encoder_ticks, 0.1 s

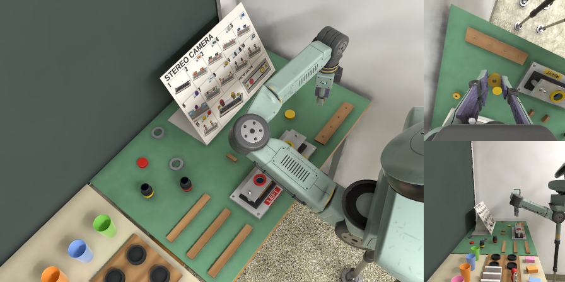R joints 5 112 79 106 66 94 -120, 436 -407 943, 0 -1 -100, -10 99 -1, 25. Torso joints 589. Base. Camera 323 447 2007, 30 -45 -84, -91 -40 -11
2110,3320,2942,3251,2803,3118,679,25,589,0,0,2048

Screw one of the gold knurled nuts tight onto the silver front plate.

2050,3322,2902,3285,2779,3143,589,16,589,0,0,2048
